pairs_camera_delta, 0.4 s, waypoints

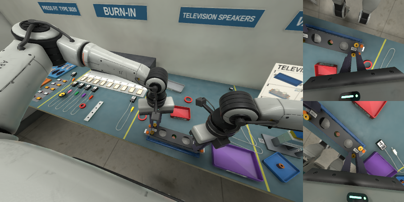R 192 190 418, 0 67 74, 97 -18 16, 16. L 16 114 488, 0 67 74, -100 7 -6, 17. Base. Camera 496, 0 -67 -74

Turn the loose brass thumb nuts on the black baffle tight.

R: position x=+0 y=+1 z=-1 rotation rx=+0.1 ry=+35.0 rz=+38.4 grip=-4 | L: position x=+0 y=+0 z=+0 rotation rx=+0.0 ry=+34.7 rz=+38.0 grip=-5 | base forward=+0 left=+0 turn_left=+0.0
